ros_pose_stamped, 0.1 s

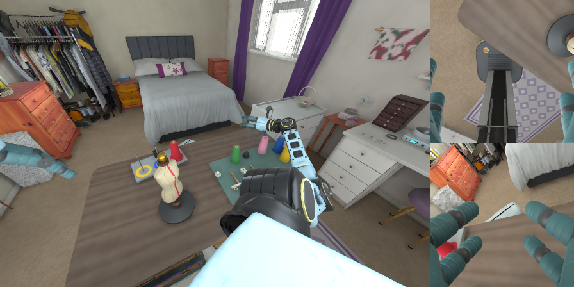R 294 -738 220, 93 -23 -28, -34 -78 -52, 40, tips 19 -28 131, 19 28 131, -19 28 131, -19 -28 131. L 452 -15 404, 0 0 -100, 0 -100 0, 112, tips 19 66 131, 19 -66 131, -19 -66 131, -19 66 131. Base. Head -60 39. Camera 106 -66 623, 38 -67 -64, -87 -50 1
right_pose: {position: {x: 0.2939, y: -0.7376, z: 0.2201}, orientation: {x: -0.734, y: 0.314, z: -0.594, w: 0.098}}
right_gripper: {position: 0.0396}
right_thumb: {thumb_x: 0.0186, thumb_y: -0.0280, thumb_z: 0.1309}
right_index: {index_x: 0.0186, index_y: 0.0277, index_z: 0.1307}
right_middle: {middle_x: -0.0186, middle_y: 0.0281, middle_z: 0.1308}
right_ring: {ring_x: -0.0186, ring_y: -0.0280, ring_z: 0.1306}
left_pose: {position: {x: 0.4515, y: -0.0146, z: 0.4045}, orientation: {x: 1.000, y: 0.000, z: -0.001, w: 0.001}}
left_gripper: {position: 0.1117}
left_thumb: {thumb_x: 0.0186, thumb_y: 0.0661, thumb_z: 0.1310}
left_index: {index_x: 0.0186, index_y: -0.0661, index_z: 0.1310}
left_middle: {middle_x: -0.0186, middle_y: -0.0661, middle_z: 0.1310}
left_ring: {ring_x: -0.0186, ring_y: 0.0661, ring_z: 0.1310}
base: {forward: 0.0000, left: 0.0000, turn_left: 0.000}
head: {pan: -1.051, tilt: 0.689}

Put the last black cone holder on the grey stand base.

right_pose: {position: {x: 0.2770, y: -0.7222, z: 0.2202}, orientation: {x: -0.826, y: 0.189, z: -0.531, w: 0.023}}
right_gripper: {position: 0.0400}
right_thumb: {thumb_x: 0.0186, thumb_y: -0.0287, thumb_z: 0.1309}
right_index: {index_x: 0.0186, index_y: 0.0280, index_z: 0.1308}
right_middle: {middle_x: -0.0186, middle_y: 0.0282, middle_z: 0.1307}
right_ring: {ring_x: -0.0186, ring_y: -0.0283, ring_z: 0.1307}
left_pose: {position: {x: 0.4516, y: -0.0146, z: 0.4045}, orientation: {x: 1.000, y: 0.000, z: -0.001, w: 0.001}}
base: {forward: 0.0001, left: 0.0001, turn_left: 0.000}
head: {pan: -1.050, tilt: 0.690}
